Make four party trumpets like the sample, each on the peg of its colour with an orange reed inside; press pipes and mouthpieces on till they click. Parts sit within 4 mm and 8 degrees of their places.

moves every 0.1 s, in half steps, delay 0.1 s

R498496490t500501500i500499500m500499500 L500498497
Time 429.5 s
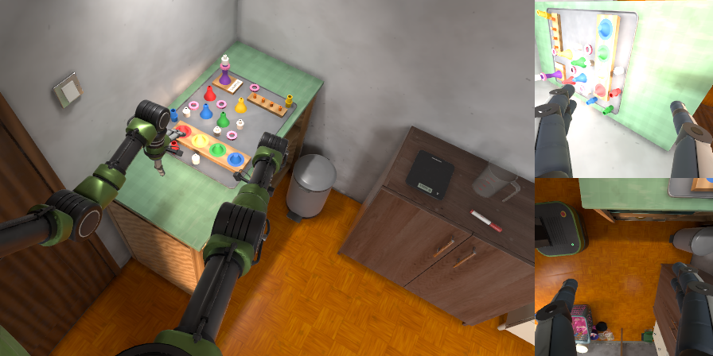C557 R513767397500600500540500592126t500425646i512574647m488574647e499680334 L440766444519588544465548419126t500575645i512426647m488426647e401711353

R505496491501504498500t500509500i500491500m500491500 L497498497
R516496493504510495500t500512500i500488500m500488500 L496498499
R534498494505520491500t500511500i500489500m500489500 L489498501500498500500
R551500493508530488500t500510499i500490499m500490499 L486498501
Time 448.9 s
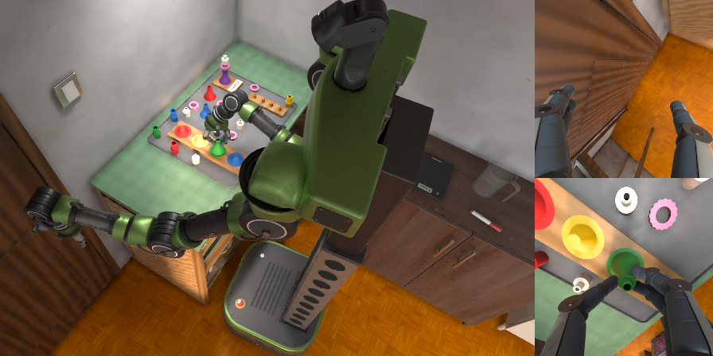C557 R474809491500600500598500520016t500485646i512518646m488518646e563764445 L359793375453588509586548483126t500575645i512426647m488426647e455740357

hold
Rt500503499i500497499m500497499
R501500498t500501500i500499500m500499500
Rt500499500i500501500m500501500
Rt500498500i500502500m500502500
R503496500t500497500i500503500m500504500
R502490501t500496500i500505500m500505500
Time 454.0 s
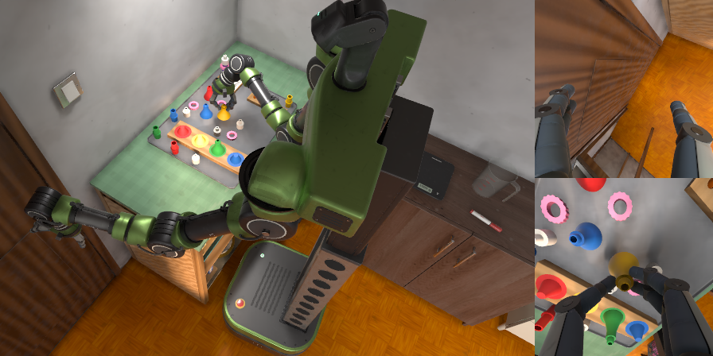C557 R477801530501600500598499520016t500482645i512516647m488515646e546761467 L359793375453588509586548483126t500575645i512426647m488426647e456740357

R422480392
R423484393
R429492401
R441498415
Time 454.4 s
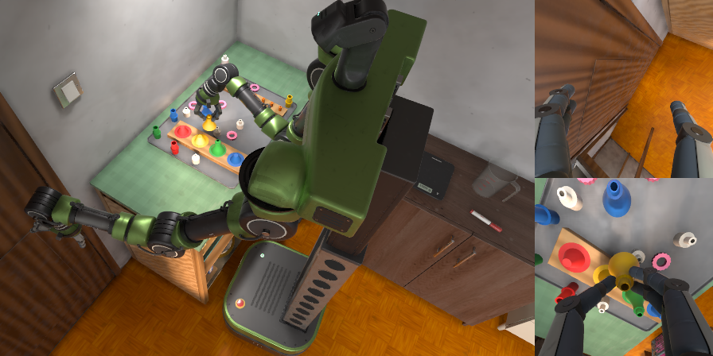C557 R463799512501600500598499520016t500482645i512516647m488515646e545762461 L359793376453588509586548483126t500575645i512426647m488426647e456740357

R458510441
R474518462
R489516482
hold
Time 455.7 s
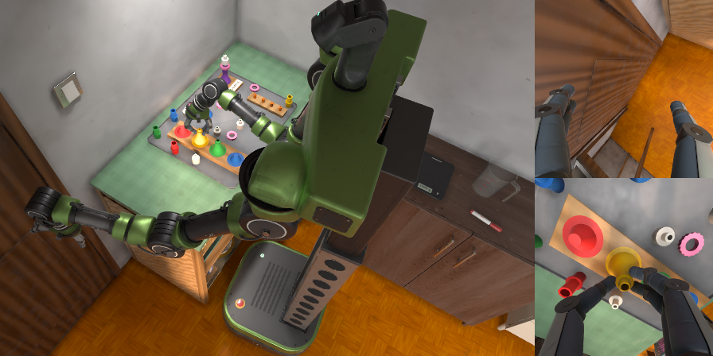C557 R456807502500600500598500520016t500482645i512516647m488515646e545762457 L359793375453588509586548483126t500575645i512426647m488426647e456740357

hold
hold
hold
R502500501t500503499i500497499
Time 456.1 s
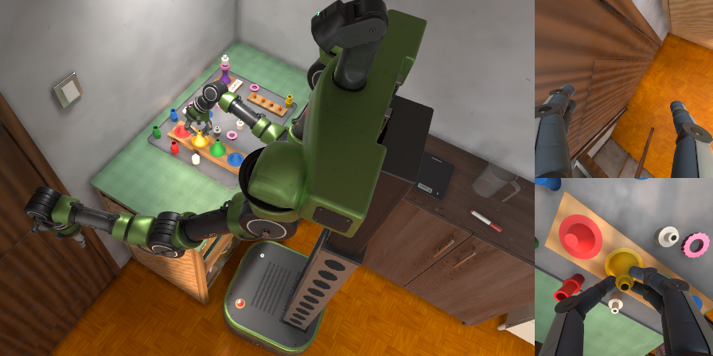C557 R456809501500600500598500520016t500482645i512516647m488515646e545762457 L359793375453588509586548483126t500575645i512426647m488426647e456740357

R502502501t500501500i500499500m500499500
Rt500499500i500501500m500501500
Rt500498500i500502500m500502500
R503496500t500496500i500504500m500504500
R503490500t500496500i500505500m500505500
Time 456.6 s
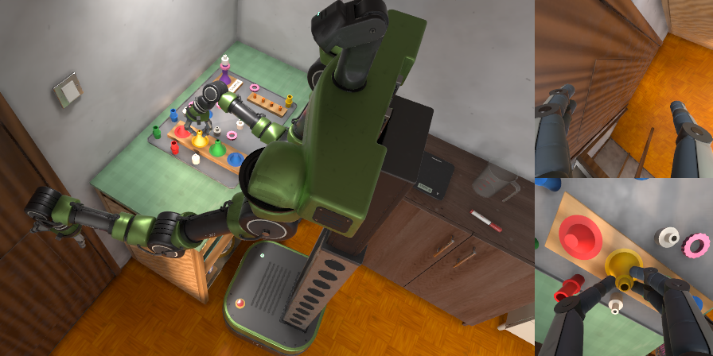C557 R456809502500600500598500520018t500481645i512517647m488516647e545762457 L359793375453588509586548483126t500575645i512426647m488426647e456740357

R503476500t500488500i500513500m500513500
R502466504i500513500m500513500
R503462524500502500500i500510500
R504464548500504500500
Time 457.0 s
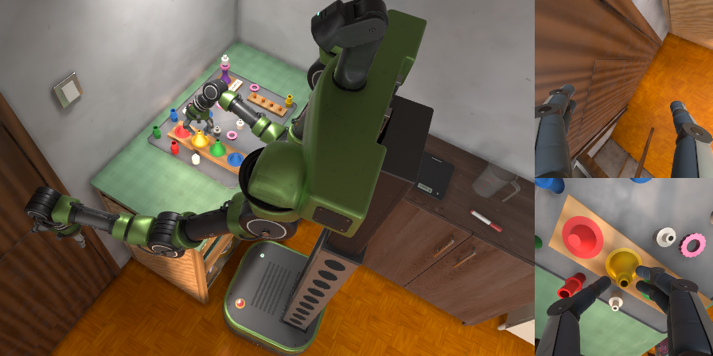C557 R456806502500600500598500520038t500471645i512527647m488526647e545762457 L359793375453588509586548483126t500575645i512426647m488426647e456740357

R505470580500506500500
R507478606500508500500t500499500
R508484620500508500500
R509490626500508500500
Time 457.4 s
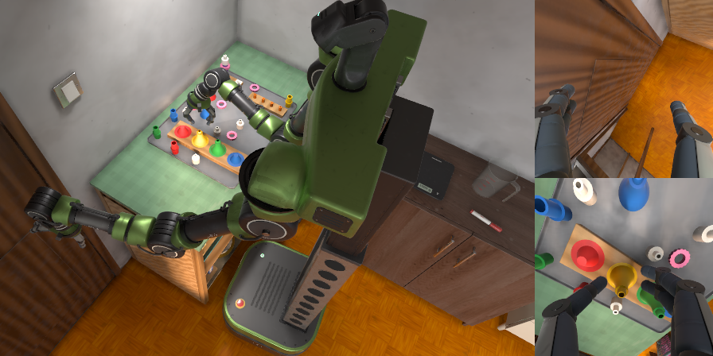C557 R456801513500600500599500517046t500468645i512532647m488531647e540760463 L359793375453588509586548483126t500575645i512426647m488426647e456740357

R509494626500508500500
R509496626500510500500
R509500626502510501500
R508502627502508501500
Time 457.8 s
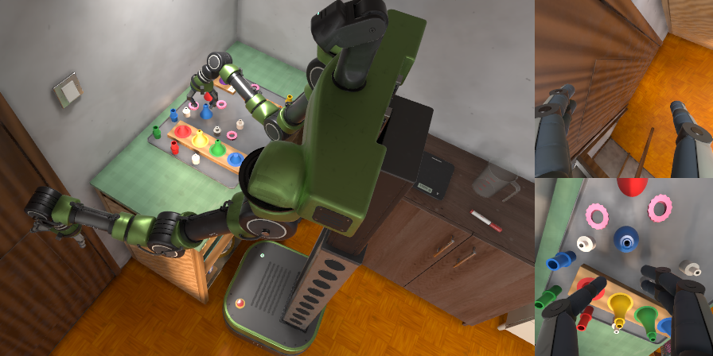C557 R458800535500600500599500512047t500467645i512532647m488531647e534756475 L359793376453588509586548483126t500575645i512426647m488426647e456740357

R509506626502508501500
R509508623502508501500
R507512609502508501500
R506516592502508501500
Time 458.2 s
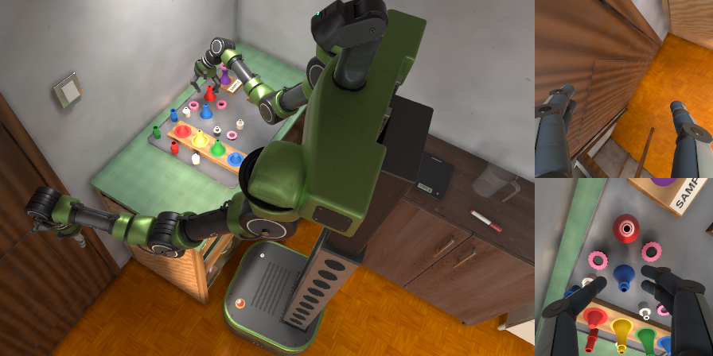C557 R459801557500600500600500506047t500467645i512532647m488531647e529748489 L359793376453588509586548483126t500575645i512426647m488426647e456740357

R505520562
R506522536
R503516515
hold
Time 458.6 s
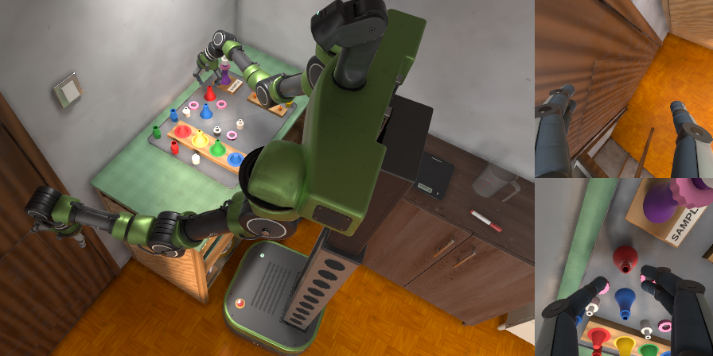C557 R459805570499600500600501503047t500467645i512532647m488531647e525741499 L359793376453588509586548483126t500575645i512426647m488426647e456740357

R501500498
hold
hold
hold
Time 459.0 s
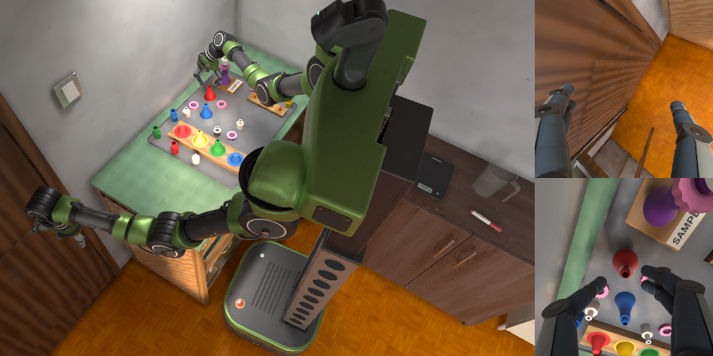C557 R460806571499600500600501503047t500467645i512532647m488531647e525740499 L359793376453588509586548483126t500575645i512426647m488426647e456740357

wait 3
R501512496t500505500i500495500m500495500
R501526496500502497500
R501536496i500495500m500495500
R501536498t500505500i500494500m500495500
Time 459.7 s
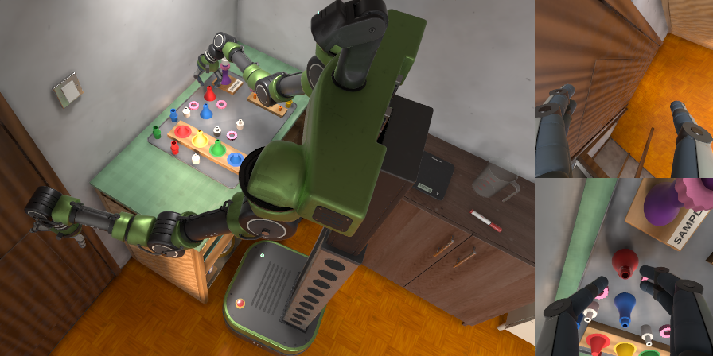C557 R459808571500600500600500503041t500471645i512529647m488528647e525740499 L359793376453588509586548483126t500575645i512426647m488426647e456740357

R501528498t500505500i500494500m500495500
R501518498i500494500m500495500
R501508498t500505500i500494500m500495500
Rt500504500i500494500m500495500
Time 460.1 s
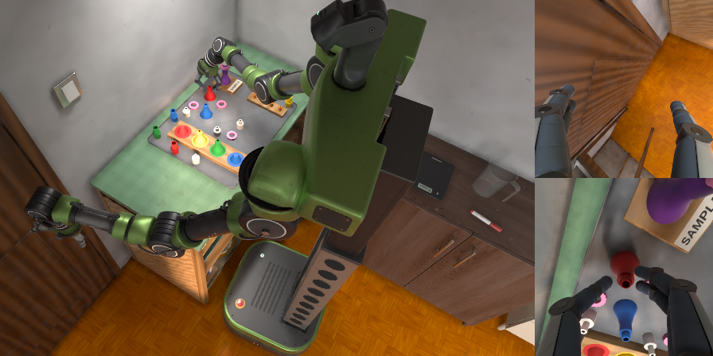C557 R459814571501600500600499502030t500476645i512522647m488523647e524739501 L359793376453588509586548483126t500575645i512426647m488426647e456740357

Rt500504500i500494500m500495500
Rt500504500i500494500m500495500
Rt500504500i500494500m500495500
R503492497t500499500i500499500m500495500
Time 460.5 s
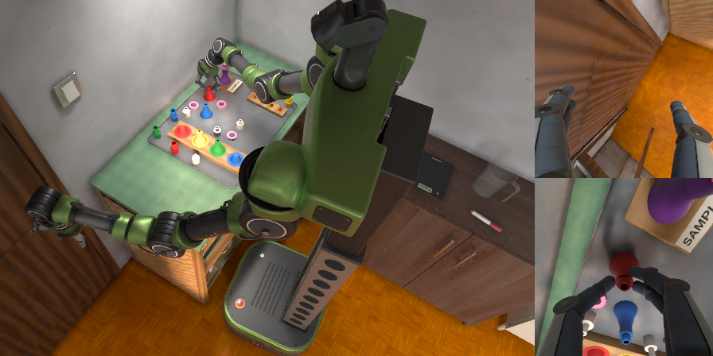C557 R459815571500600500600500502019t500480645i512516647m488517647e524738501 L359793376453588509586548483126t500575645i512426647m488426647e456740357

R500476494t500499500m500495500
R495458488t500503499i500496498m500498499
R477442465t500507498i500495498
R461436438t500506499i500496499m500500499
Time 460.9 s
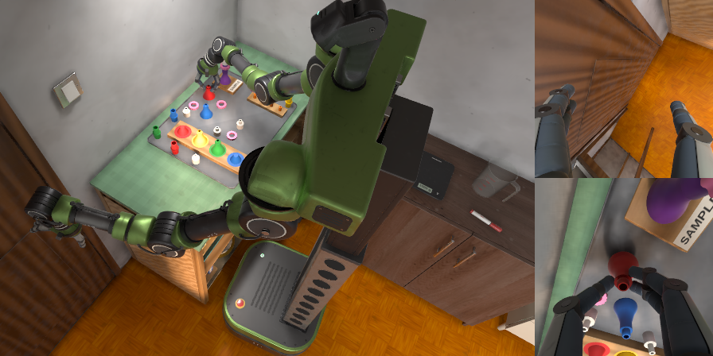C557 R459812570500600500600500502018t500480646i512515647m488514647e524739500 L359793376453588509586548483126t500575645i512426647m488426647e456740357

R447442413
R442450398t500503499m500498499
R444462387t500504499m500497499
R446470381i500495498
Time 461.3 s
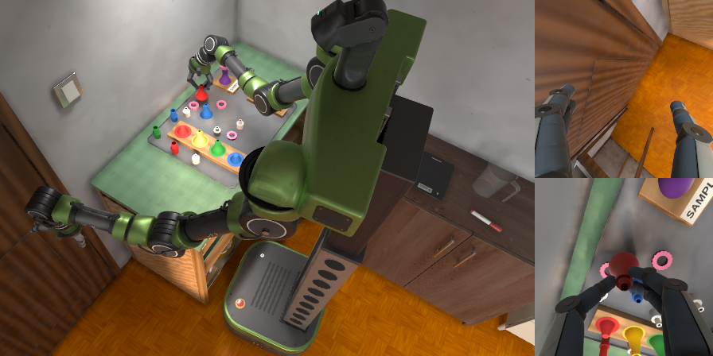C557 R451802558500600500600500502016t500482646i512515647m488515647e524745491 L359793376453588509586548483126t500575645i512426647m488426647e456740357

R452478378
R456484376
R463490374
R468494373
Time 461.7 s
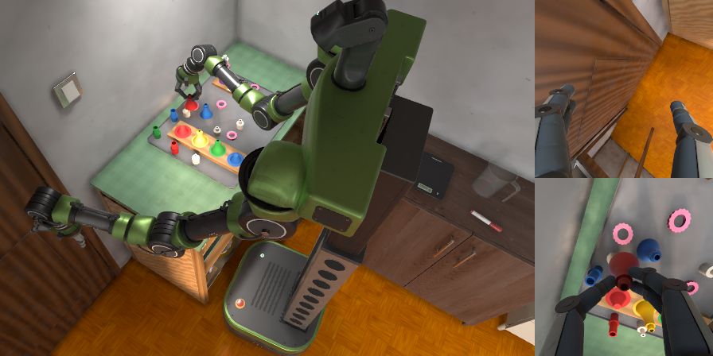C557 R442798537500600500600500502016t500482646i512514647m488515647e524750480 L359793376453588509586548483126t500575645i512426647m488426647e456740357

R476502386
R485508401
R493518431
R497522458
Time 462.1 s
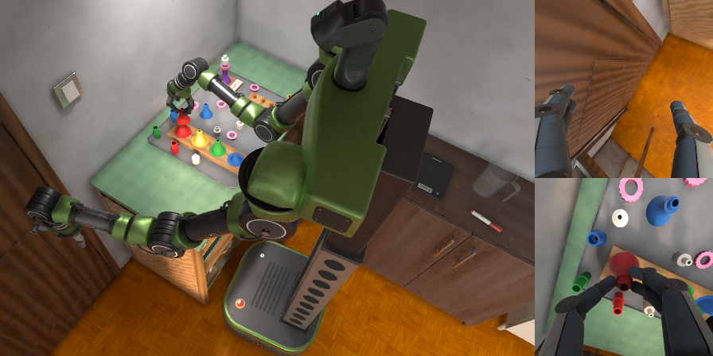C557 R437798517501600500600499502016t500482646i512514647m488515647e526754470 L359793375453588509586548483126t500575645i512426647m488426647e456740357

R501518480
hold
hold
hold
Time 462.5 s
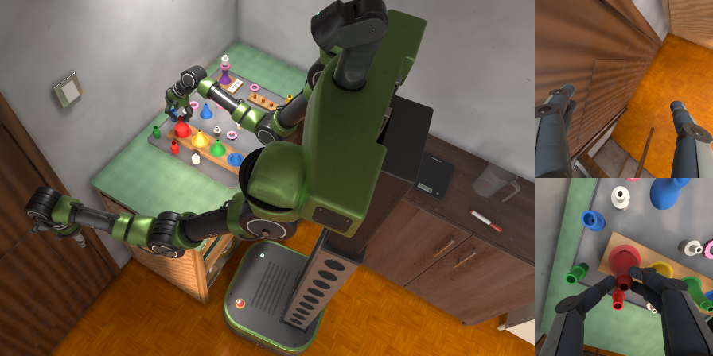C557 R436801512501600500600499502016t500482646i512514647m488515647e527756467 L359793375453588509586548483126t500575645i512426647m488426647e456740357

hold
hold
hold
R502500501
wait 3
R506508500
R506520500
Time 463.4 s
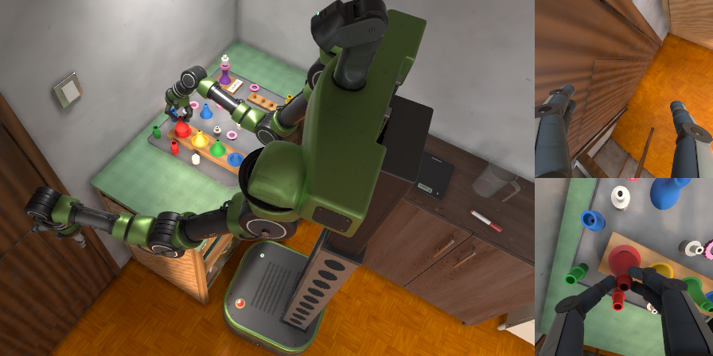C557 R436801512500600500600500502016t500482646i512514647m488515647e527756467 L359793375453588509586548483126t500575645i512426647m488426647e456740357

R506530500
R504532498
R503530500
R503524500
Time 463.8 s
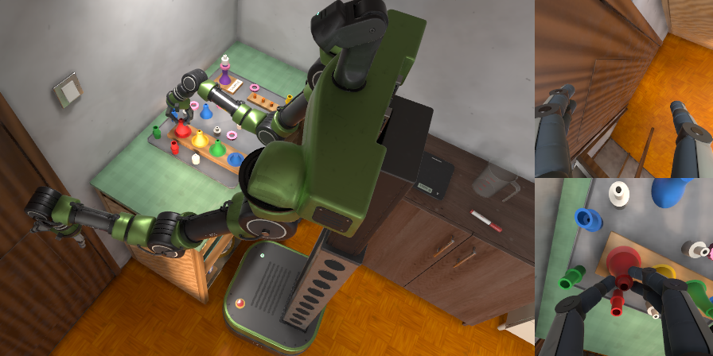C557 R437805512501600500600499502016t500482646i512514647m488515647e528756467 L359793375453588509586548483126t500575645i512426647m488426647e456740357

R503514500
R503506500
hold
hold
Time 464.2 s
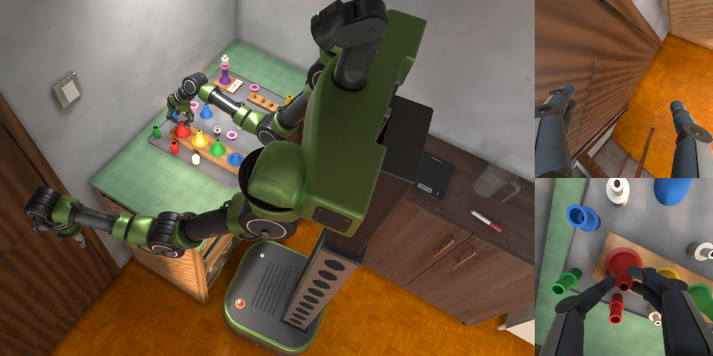C557 R437809512501600500600499502016t500482646i512514647m488515647e528756467 L359793375453588509586548483126t500575645i512426647m488426647e456740357

hold
R501500498t500502499i500498499m500499499
Rt500501500i500499500m500499500
Rt500498500i500501500m500502500
Rt500497500i500503500m500503500
R503496500t500496500i500504500m500504500
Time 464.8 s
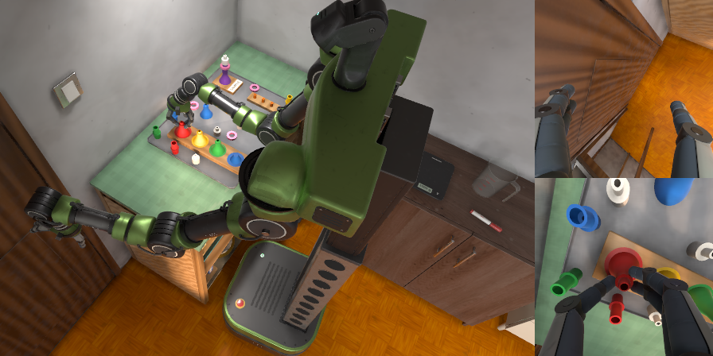C557 R437809512500600500600500502017t500481646i512515647m488516647e528756467 L359793375453588509586548483126t500575645i512426647m488426647e456740357

R502490501t500492500i500510500m500509500
R502472501t500488500i500515500m500514500
R505454504t500491500
R516442519
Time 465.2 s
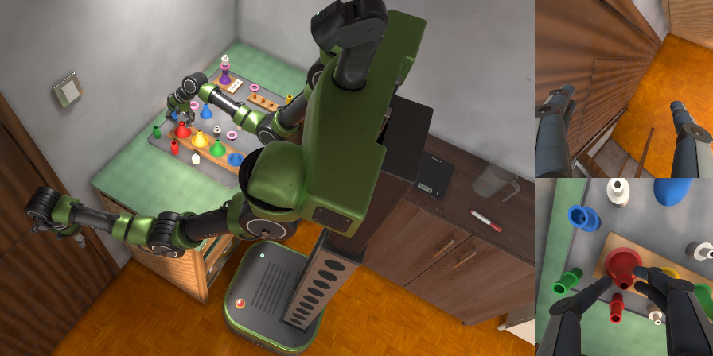C557 R437808512500600500600500502034t500473646i512524647m488524647e528756467 L359793375453588509586548483126t500575645i512426647m488426647e456740357

R530440541
R548454570
R563474593
R573498606499498502500
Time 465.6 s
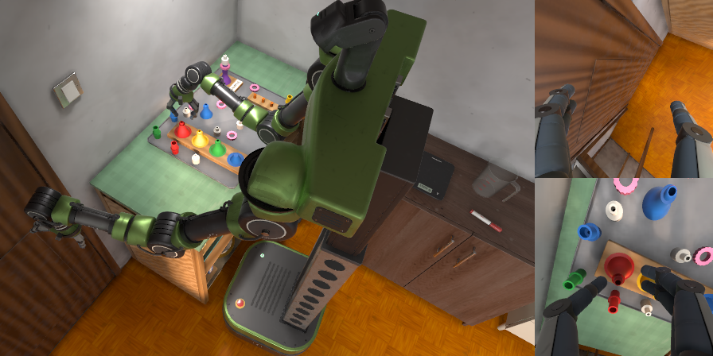C557 R441798518500600500600500502047t500468646i512532647m488531647e529756469 L359793375453588509586548483126t500575645i512426647m488426647e456740357

R574514607
R568528597
R556534582
R539538556
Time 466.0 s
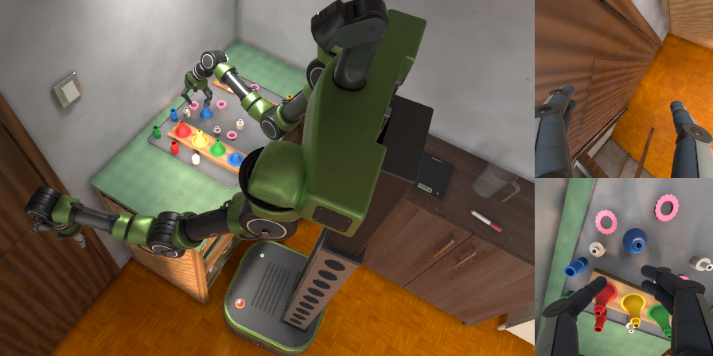C557 R453800536499600499600501503047t500468646i512532647m488531647e531755476 L359793376453588509586548483126t500575645i512426647m488426647e456740357

R524536531
R511524512
hold
hold
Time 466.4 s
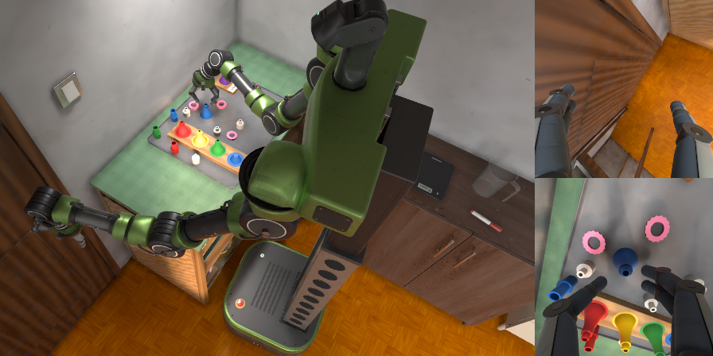C557 R458806543500600499600500503047t500468646i512532647m488531647e532754479 L359793376453588509586548483126t500575645i512426647m488426647e456740357

hold
R501514498t500505500i500495500m500496500
R501528498501502498500i500494500m500495500
R503538497t500506500m500495500
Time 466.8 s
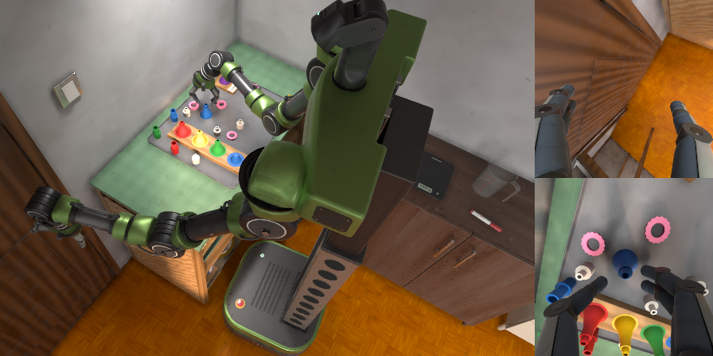C557 R458808544500600500600500503043t500470646i512530647m488530647e532754479 L359793376453588509586548483126t500575645i512426647m488426647e456740357

R501536498t500506500i500494500m500495500
R503530497t500506500i500494500m500495500
R501520498t500506500i500494500m500495500
Rt500506500i500494500m500495500
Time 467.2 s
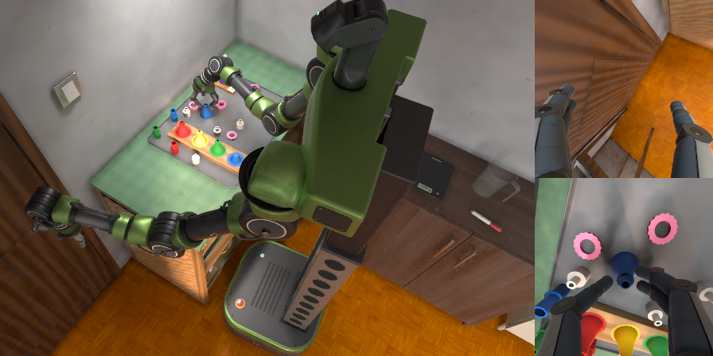C557 R458814543500600500600500502029t500477646i512523647m488524647e532754479 L359793376453588509586548483126t500575645i512426647m488426647e456740357

Rt500506500i500494500m500495500
Rt500506500i500494500m500495500
Rt500506500i500494500m500495500
Rt500501499i500499499m500495500
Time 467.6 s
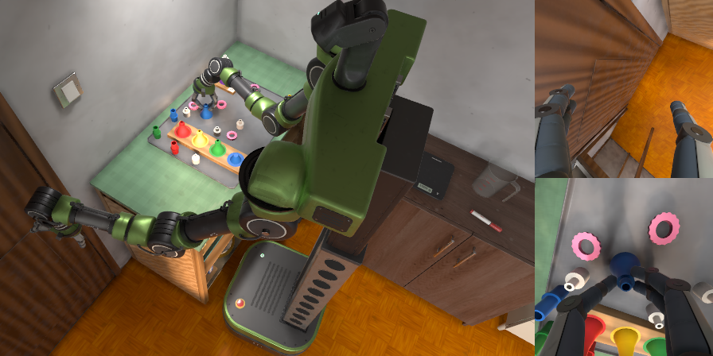C557 R458815543500600500600500502018t500483646i512518647m488518647e532754478 L359793376453588509586548483126t500575645i512426647m488426647e456740357

R501494498t500500499m500495500
R505480494500496500500t500505498i500495498m500498499
R511464483500494500500t500507498i500494499
R525448458500486500500i500495499m500500499
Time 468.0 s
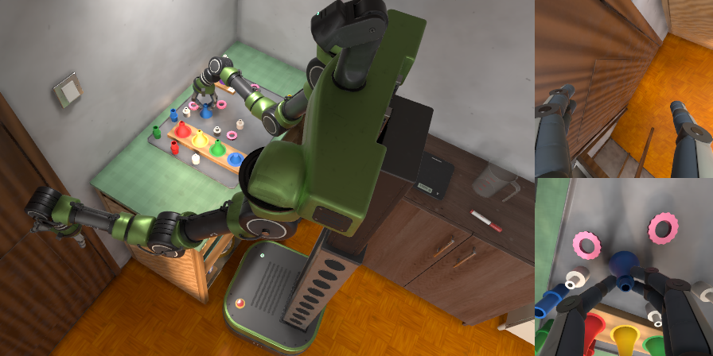C557 R458813543500600500600500503016t500483646i512517647m488516647e532754478 L359793376453588509586548483126t500575645i512426647m488426647e456740357

R540440431500480500500m500498499
R552438411500476500500t500505499
R560440399500474500500i500494498m500496499
R563444391498472499500
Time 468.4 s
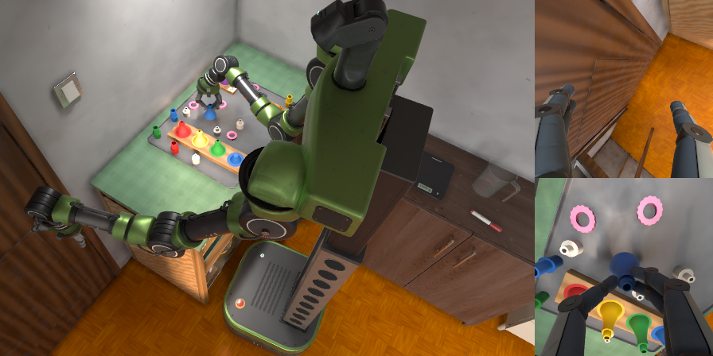C557 R464803532500600501599500514016t500484646i512517647m488518647e538758471 L359793376453588509586548483126t500575645i512426647m488426647e456740357

R564448387498470499500
R566454385498470499500t500506498
R567460384498470499500
R568466382498470499500
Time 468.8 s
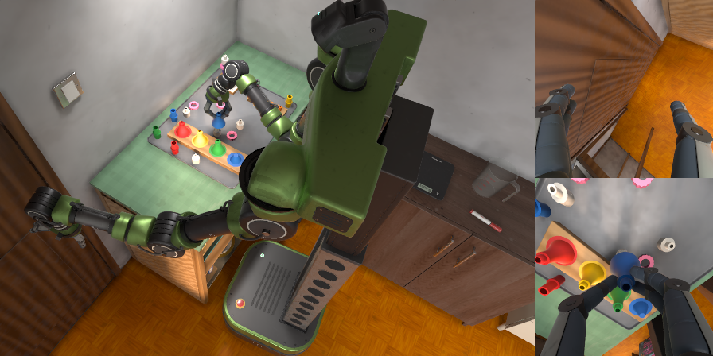C557 R475794513500600501595500531016t500484646i512517647m488517647e548762459 L359793375453588509586548483126t500575645i512426647m488426647e456740357

R570474381498470499500
R570488381498472499500
R567504384498472499500
R559528403497474500500
